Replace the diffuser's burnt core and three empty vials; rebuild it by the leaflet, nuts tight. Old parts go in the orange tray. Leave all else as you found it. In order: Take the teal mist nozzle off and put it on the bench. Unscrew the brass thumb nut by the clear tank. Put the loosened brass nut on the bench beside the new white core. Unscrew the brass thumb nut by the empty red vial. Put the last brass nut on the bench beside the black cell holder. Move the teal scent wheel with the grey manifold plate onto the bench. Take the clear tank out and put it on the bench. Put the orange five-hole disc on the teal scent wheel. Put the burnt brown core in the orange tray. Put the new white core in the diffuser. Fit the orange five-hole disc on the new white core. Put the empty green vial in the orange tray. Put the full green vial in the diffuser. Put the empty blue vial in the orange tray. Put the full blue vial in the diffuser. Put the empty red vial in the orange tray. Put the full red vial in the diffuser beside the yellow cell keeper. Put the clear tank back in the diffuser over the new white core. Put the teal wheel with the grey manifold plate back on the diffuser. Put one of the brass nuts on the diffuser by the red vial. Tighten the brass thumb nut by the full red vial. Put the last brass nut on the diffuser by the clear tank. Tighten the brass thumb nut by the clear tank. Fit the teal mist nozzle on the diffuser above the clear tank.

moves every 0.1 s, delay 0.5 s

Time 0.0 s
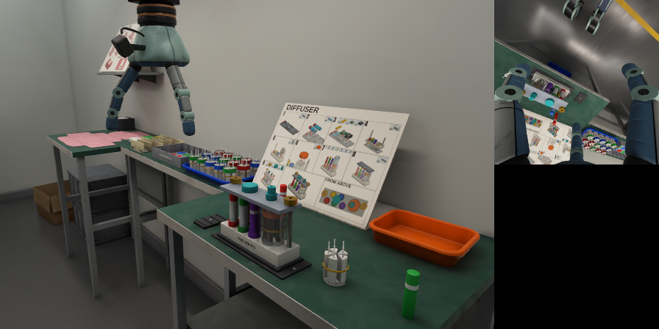C514 R467517402500600499433501574142t500418647i571541647m429541647e419447330

hold
R500497500
R500491500e499491500
R500483500e499482500
R500477500e499478500
R500474500e499479500
R500475500e499480500
R501478500e499480500
R501480500e500480500
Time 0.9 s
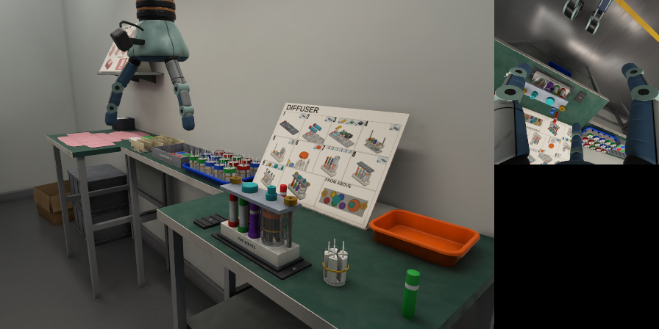C514 R466513402500600499433501575142t500418647i571541647m429541647e419443330

R500480501e500480500
R500483501e500480500
R500489500e500482501
hold
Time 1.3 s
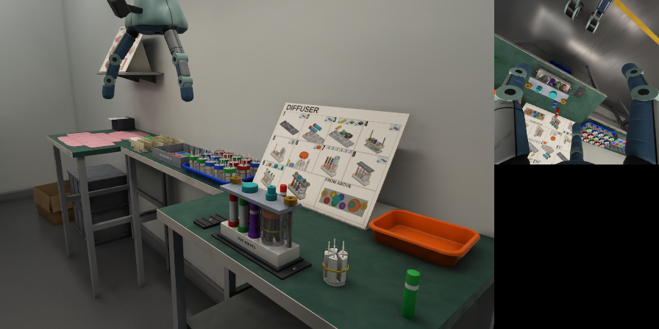C514 R467502402500600499433501575142t500418647i571541647m429541647e418435330

hold
hold
hold
hold
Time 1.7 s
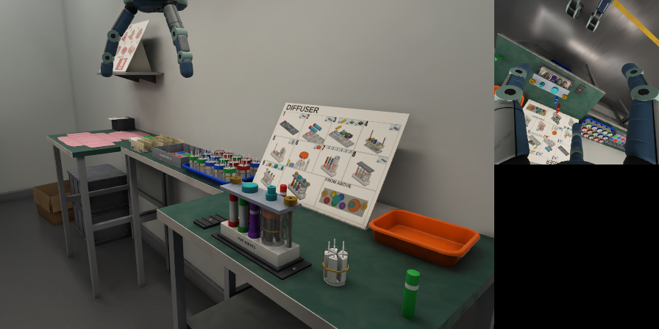C514 R467495402500600499433501575142t500418647i571541647m429541647e418426331

B502500500
B510499500
B523498500
B537497500
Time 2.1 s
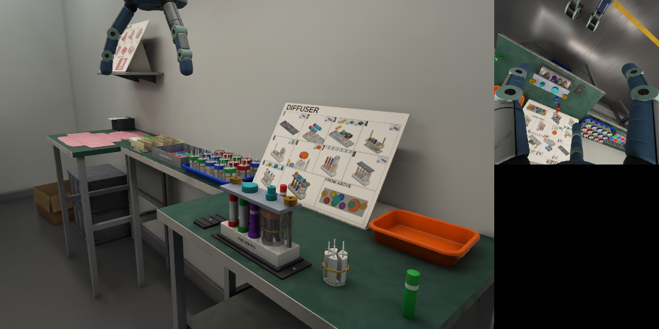C514 R467495402500600499433501575142t500418647i571541647m429541647e418426331

B548496500
B556495500
B560494500
B561494500
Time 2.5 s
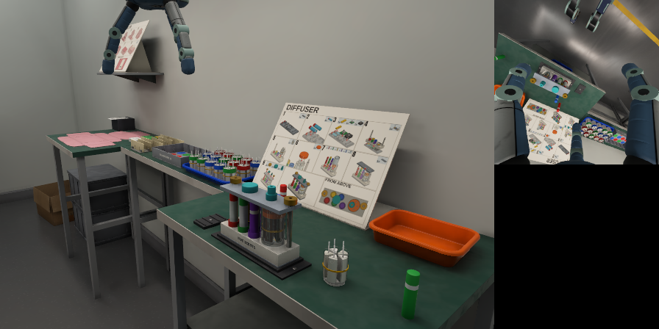C514 R469495404501600500433501575142t500418647i571541647m429541647e422426333

B559495500
B554496500
B545496500
B534497501
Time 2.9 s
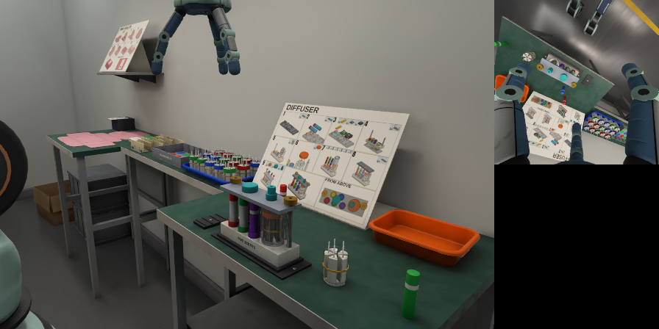C514 R489495419500600499433501575142t500418647i571541647m429541647e440426347

B522498501
hold
hold
hold
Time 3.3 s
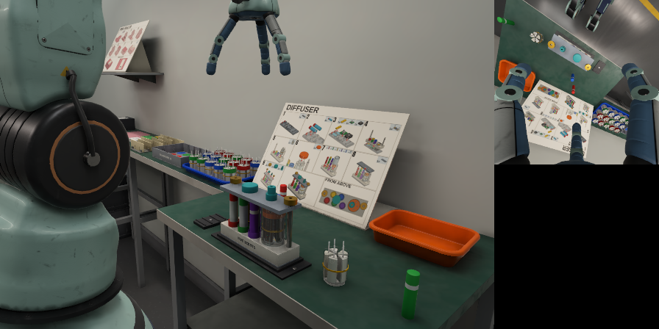C514 R508495434500600499433501575142t500418647i571541647m429541647e459426362

hold
hold
hold
hold
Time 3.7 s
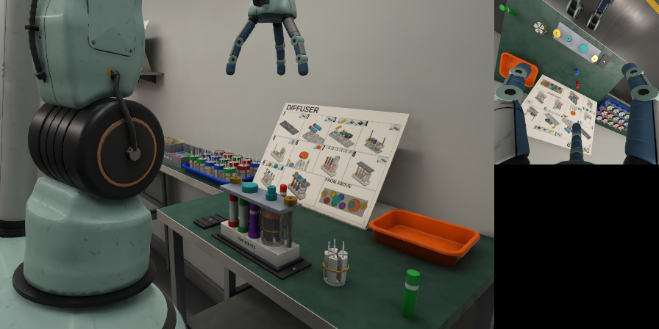C514 R513495437500600499433501574142t500418647i571541647m429541647e464426365

hold
R500508496500507500500t500512500i490494500m510494500
R501518491500516500500
R501529485500527500500t500511499i491495499m509495499
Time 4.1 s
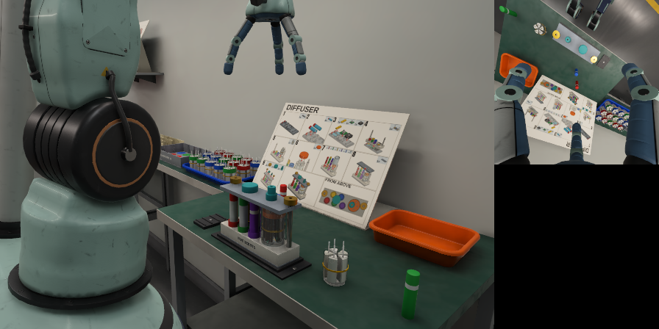C514 R512495436500600499433501574142t500418647i571541647m429541647e464426365

R500538481500537500500t500507499i491495499m509495499
R500546477500543500500t500506500i490495500m510495500
R501550475500546500500t500505500i490494500m511494500
R501551475500548500500t500506500i489494500m511494500
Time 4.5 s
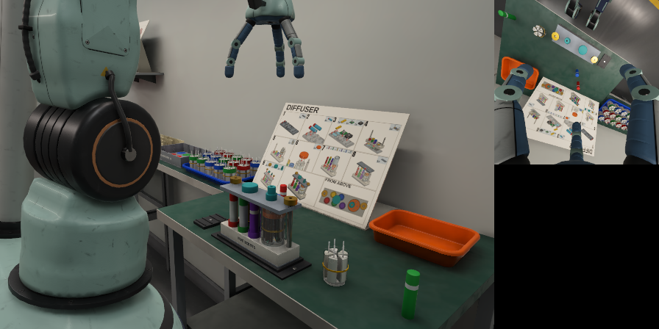C514 R512499435500600499442501581128t500428647i563536647m437536647e463426364

R501550475500547500500t500507500i490494500m510494500
R501547478500542499500t500508500i490494500m510494500
R501542482500534499500t500508500i490494500m510494500
R500532489500520500500t500509500i490494500m510494500
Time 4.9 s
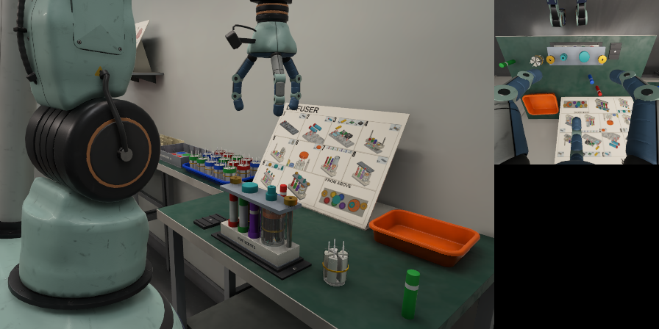C514 R513518425500600499500501600107t500436647i552530647m448530647e461425363

R500521496500507500500t500509500i490494500m510494500
R500511499t500510500i490494500m510494500
Rt500512500i489494500m510494500
Rt500512500i490494500m510494500
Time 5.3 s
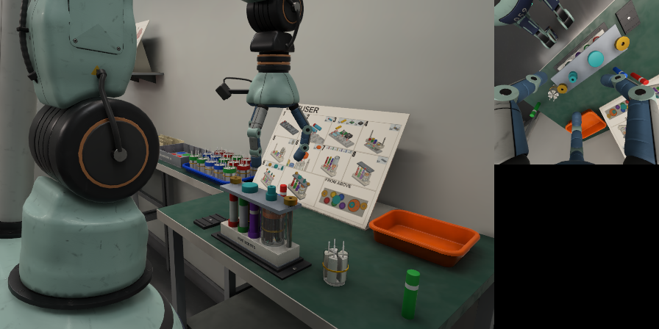C514 R513539416500600500558500581082t500445647i540523647m460523647e463426366

Rt500512500i495497500m504497500
Rt500512500i496498500m504498500
Rt500501499i498499499m503499499
Rt500511496i483490492m517490492
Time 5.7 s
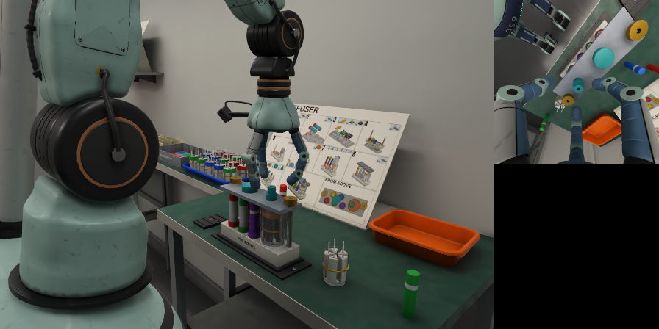C514 R513545415500600500564500577055t500457647i528516647m472516647e466426369

R500501501t500505500i499500500m501499500
R500506502t500515496i485491493m514491493
R501511503t500499502i508504504m492504504
R501513502t500498502i507504503m493504503
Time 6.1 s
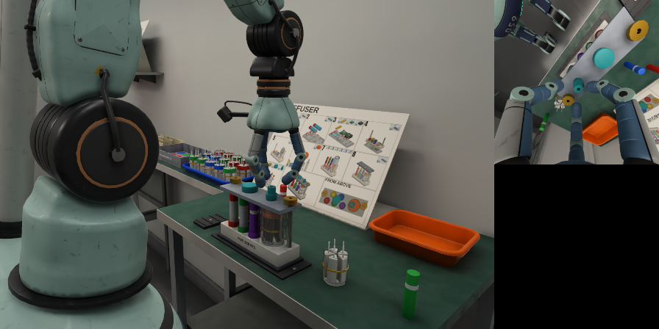C514 R513545415500600500563500577037t500471646i522513647m478513647e466426368

R500512500
R499507500t500498501
hold
R500500500
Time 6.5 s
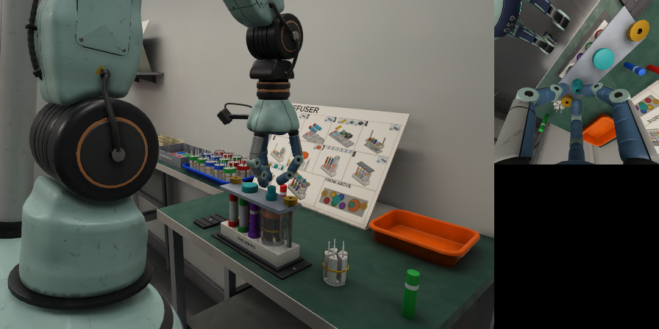C514 R513547416500600500563500577014t500481644i511506643m488506642e467426370

hold
Rt500505500i495497500m505498500
hold
Rt500505500m505497500
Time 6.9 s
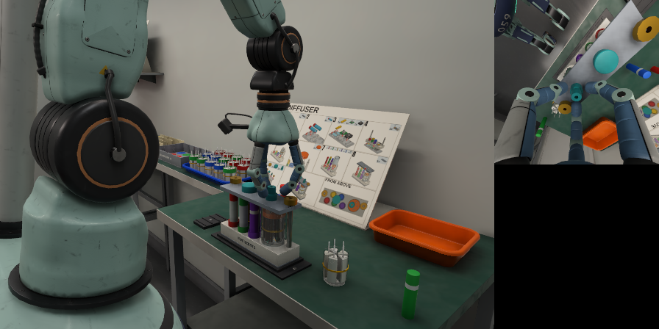C514 R513550416500600500563500577032t500476647i521512647m479512647e469427372

Rt500505500i495497500m505497500
Rt500505500i495497500m505497500
Rt500505500i495497500m505497500
Rt500505500i495497500m505497500
Rt500501500i495497500m501500500
Rt500504498i495497497m506497497
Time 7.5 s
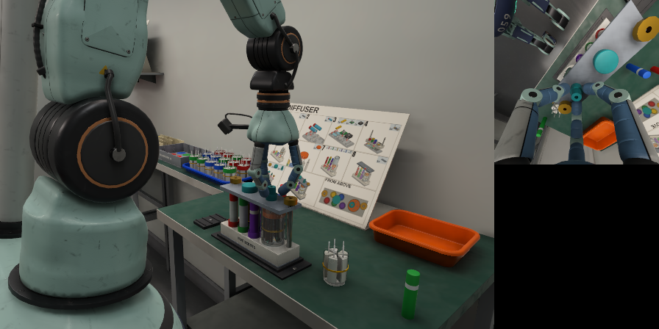C514 R513550416500600500563500577022t500481647i516509647m484510647e469427372

Rt500510494i487493491m514492491
Rt500513493i484491489m517490489
hold
R500499500500504500500m516491491
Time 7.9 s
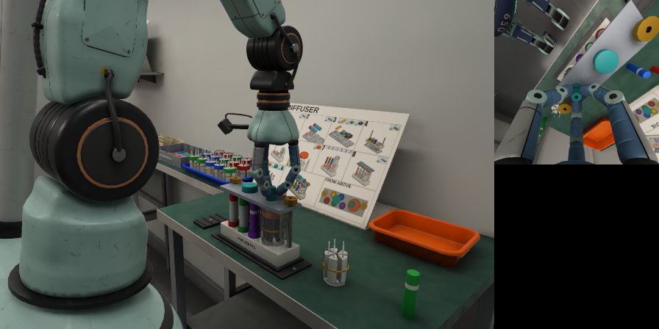C514 R513550416500600500563500577013t500486647i512507648m487507648e469427372

R500499500500520500500
R500498500500537500500i485492491m515491491
R500498500500549500500
R500498500500555500500t500512494i482494490m514488490
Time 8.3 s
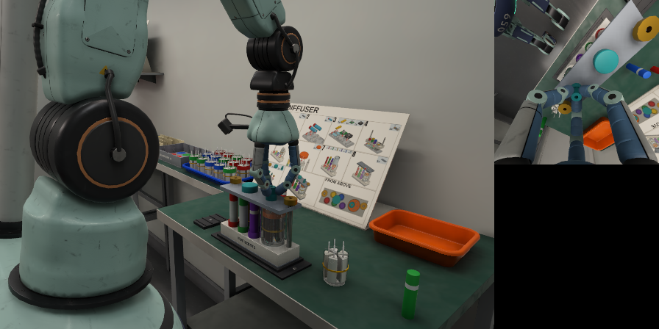C514 R513550416500600500563500577010t500487646i511506646m488507646e469427372

R500497500500558500500t500514493i479494488m515485489
R500497500500558500500t500515492i477494486m516483487
R500497500501559500500t500516491i476494485m517483486
R500497500501557500500i475494485m517482486
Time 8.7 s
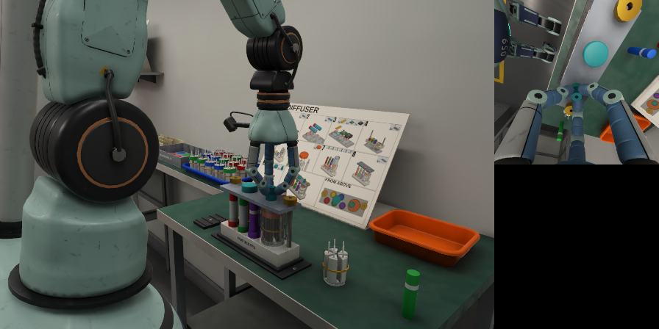C514 R513550416500600500592500539010t500487646i512503646m491509646e469427372

R500496500500553501500
R500495500500548501500
R499495500500538500500
R499494500500527500500
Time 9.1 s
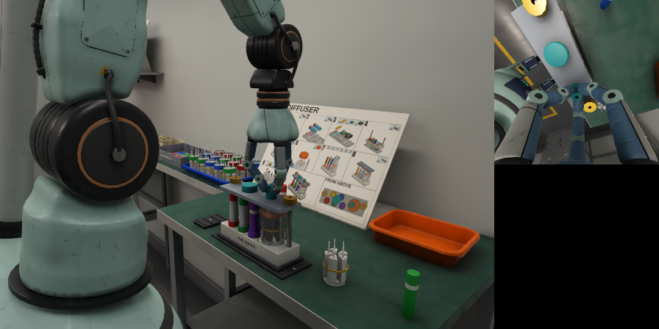C514 R513549416500600500589500454009t500488646i512503646m491509646e469427371

R500491500500519500500
R501490500500513500500t500513493i481495489m517485488
R500494500500506500500t500510495i484497491m514487490
R500498500500502500500
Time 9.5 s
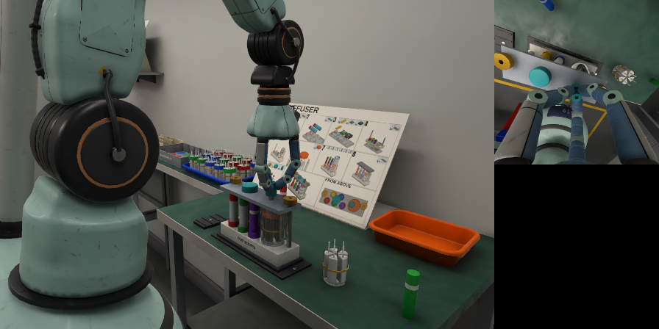C514 R513548416500600500538500408009t500488646i510505646m488507647e468426370

Ri486494492m517489490
Ri488491492m519492489
R500500501
R502496505500501500500t500511495i487490492m521493489
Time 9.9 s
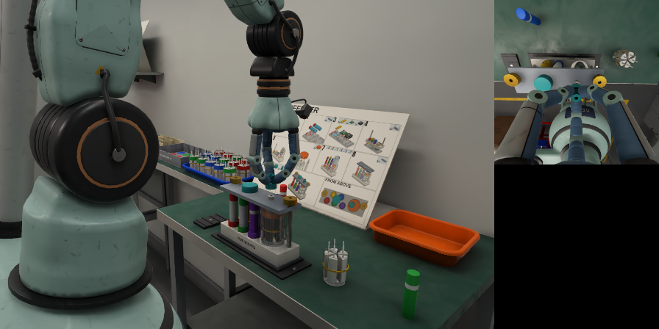C514 R513544416500600500519500402010t500487646i509507646m486505647e466426368

R506495511500504500500
R513505522500508500500t500511494i487490490m521493488
R520517532500512500500
R525524540500515500500t500512494i485489490m521492488
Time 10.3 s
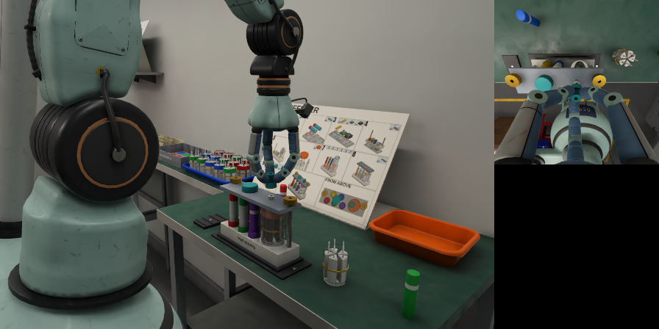C514 R513544416500600500518500402010t500487646i508508646m486504647e466426369

R526526543500516500500t500514493i482488488m522490486
R526527544501516500500t500515492i480488487m523488485
R527528545501517500500i479489486
R527528546501517500500i478491486m521485485
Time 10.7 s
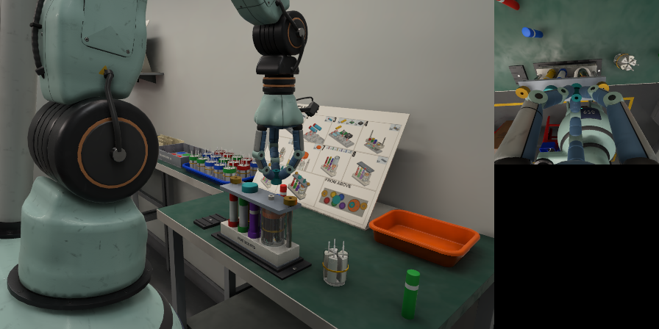C514 R519546425500600500507500400010t500487646i510507646m487506647e473428376

R526528544501516499500
R522532537501514499500
R517536528501511499500
R509534515501506499500i477492486
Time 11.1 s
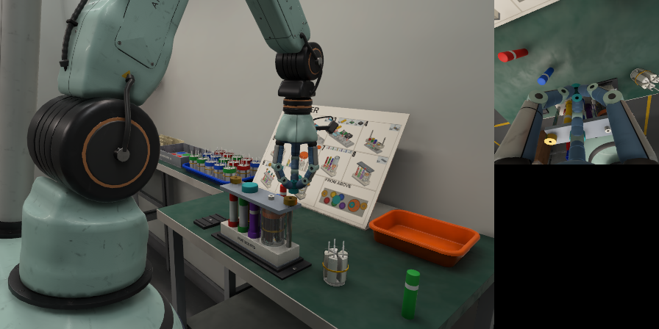C514 R530558444499600499482499402009t500488646i511504646m489508646e488438395

R503529505
R500520500
R500512499t500510495i483496491m514488490
R500505500
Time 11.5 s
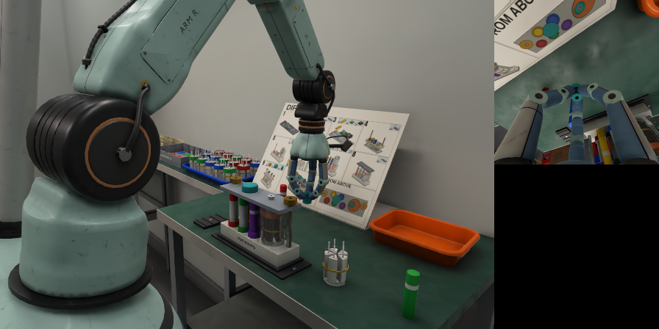C514 R539572460500600499462499407009t500488646i511505646m489508646e499452409

Ri483496491m515488490
hold
hold
Rt500505498i491498496m508494496
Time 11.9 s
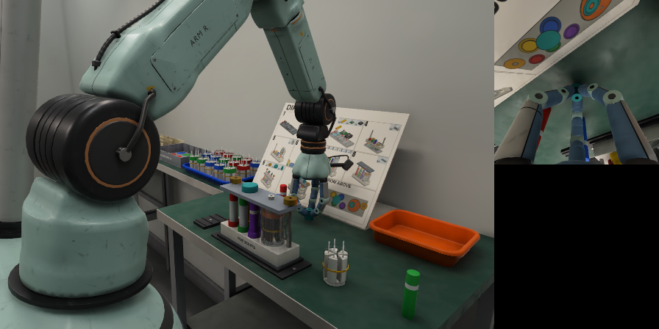C514 R540581461500600500461500408009t500488646i511505646m489508646e502457413

Rt500501500i500499500m501500500
Rt500498500i502501500m498501500
Rt500496500i503502500m497502500
Rt500490499i509506499m492504499
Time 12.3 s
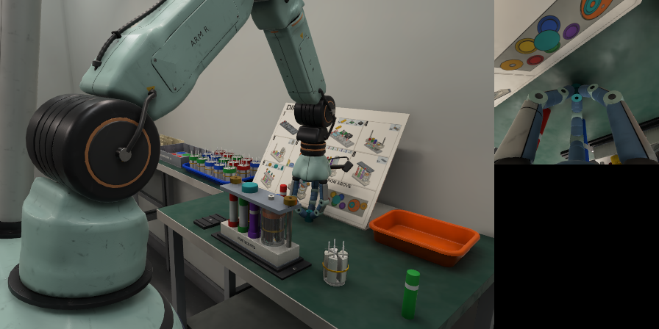C514 R540581461500600500461500408009t500488646i510506646m488507647e502457413

Rt500490500i509506500m492504500
Rt500494500i507504500
Rm498501500
R500494500i500501500
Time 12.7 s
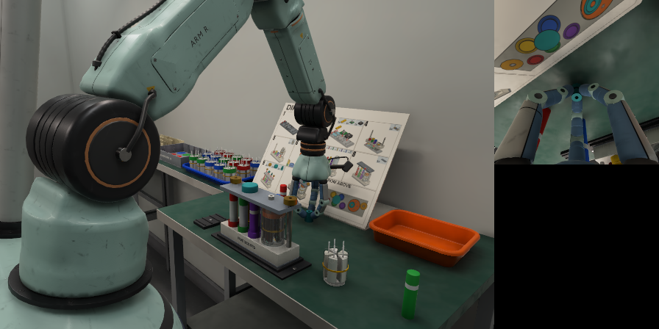C514 R540581461500600500461500408014t500485646i513507646m486509647e502457413

R500484500
R497474493500501500500
R493465482500503500500
R489463468500506500500
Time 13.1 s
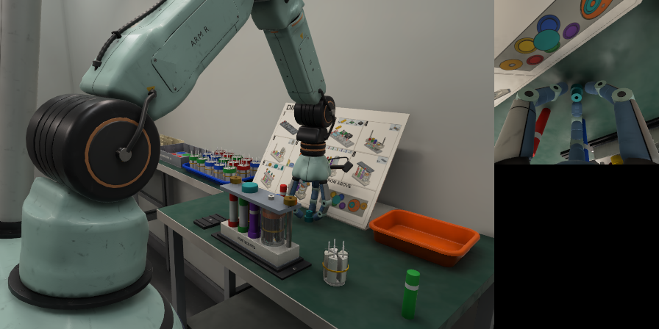C514 R540581461500600500461500408032t500476646i521512646m479513647e502457413

R485467455500509501500
R482470448499510501500
R480471445499510500500
R480471445499509500500
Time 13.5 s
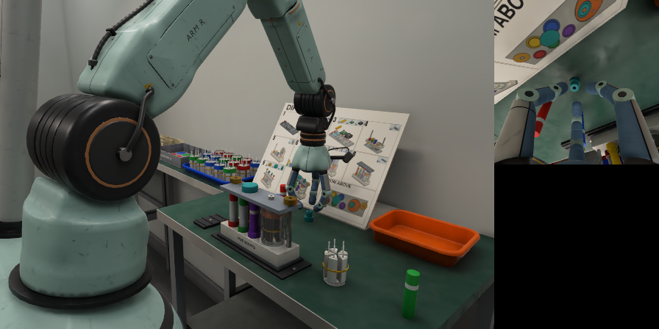C514 R539571458501600500459500409032t500476646i521512646m479512647e498450407

R481471445499510501500
R482473447499510501500
R482477450499509501500
R486488463499506501500
